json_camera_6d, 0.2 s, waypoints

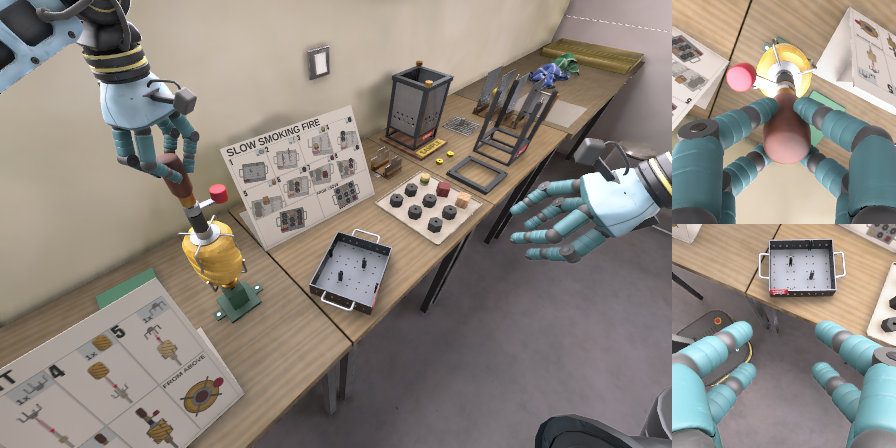R 290 9 428, -54 38 75, 39 -68 63, 45, tips 19 -31 131, 19 31 131, -19 31 131, -19 -31 131. L -255 -88 441, 1 69 72, -34 68 -65, 10, tips 19 14 130, 19 -12 130, -19 -11 130, -19 14 130. Base. Head -13 47. Camera 688, 0 -68 -73
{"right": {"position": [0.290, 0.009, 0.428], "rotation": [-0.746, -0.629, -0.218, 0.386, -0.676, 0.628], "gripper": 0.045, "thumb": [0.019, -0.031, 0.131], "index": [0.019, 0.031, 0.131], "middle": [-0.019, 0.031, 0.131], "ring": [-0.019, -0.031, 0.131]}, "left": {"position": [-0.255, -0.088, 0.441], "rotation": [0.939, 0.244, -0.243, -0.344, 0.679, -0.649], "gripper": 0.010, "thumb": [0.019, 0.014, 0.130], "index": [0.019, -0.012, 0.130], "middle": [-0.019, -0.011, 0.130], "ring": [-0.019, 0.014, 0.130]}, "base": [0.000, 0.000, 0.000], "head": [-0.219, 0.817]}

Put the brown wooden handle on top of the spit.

{"right": {"position": [0.290, 0.009, 0.429], "rotation": [-0.747, -0.628, -0.218, 0.386, -0.676, 0.628], "gripper": 0.045, "thumb": [0.019, -0.031, 0.132], "index": [0.019, 0.031, 0.131], "middle": [-0.019, 0.031, 0.131], "ring": [-0.019, -0.032, 0.131]}, "left": {"position": [-0.255, -0.088, 0.441], "rotation": [0.975, 0.155, -0.160, -0.223, 0.704, -0.675], "gripper": 0.012, "thumb": [0.019, 0.017, 0.130], "index": [0.019, -0.014, 0.130], "middle": [-0.019, -0.013, 0.130], "ring": [-0.019, 0.016, 0.130]}, "base": [0.000, 0.000, 0.000], "head": [-0.219, 0.818]}
